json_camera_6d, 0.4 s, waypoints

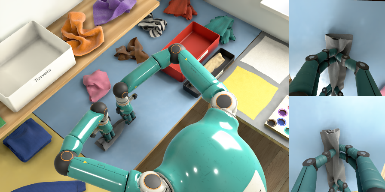R -87 113 1841, 7 59 80, 75 50 -44, 4, tips 0 -11 143, 12 10 145, -12 11 145. L -179 196 1789, 6 58 81, -75 -50 42, 0, tips 0 6 143, 12 -8 145, -12 -7 146. Base. Camera 1614, -4 -57 -82
{"right": {"position": [-0.087, 0.113, 1.841], "rotation": [0.660, -0.630, 0.409, 0.748, 0.499, -0.438], "gripper": 0.004, "thumb": [0.000, -0.011, 0.143], "index": [0.012, 0.010, 0.145], "middle": [-0.012, 0.011, 0.145]}, "left": {"position": [-0.179, 0.196, 1.789], "rotation": [-0.655, 0.636, -0.407, -0.753, -0.503, 0.424], "gripper": 0.000, "thumb": [0.000, 0.006, 0.143], "index": [0.012, -0.008, 0.145], "middle": [-0.012, -0.007, 0.146]}, "base": [0.000, 0.000, 0.000]}

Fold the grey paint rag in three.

{"right": {"position": [-0.087, 0.112, 1.839], "rotation": [0.654, -0.634, 0.413, 0.753, 0.494, -0.434], "gripper": 0.000, "thumb": [0.000, -0.003, 0.140], "index": [0.012, 0.003, 0.143], "middle": [-0.012, 0.004, 0.142]}, "left": {"position": [-0.179, 0.195, 1.787], "rotation": [-0.654, 0.636, -0.410, -0.754, -0.507, 0.417], "gripper": 0.000, "thumb": [0.000, -0.002, 0.140], "index": [0.012, -0.002, 0.143], "middle": [-0.012, 0.001, 0.143]}, "base": [0.000, 0.000, 0.000]}
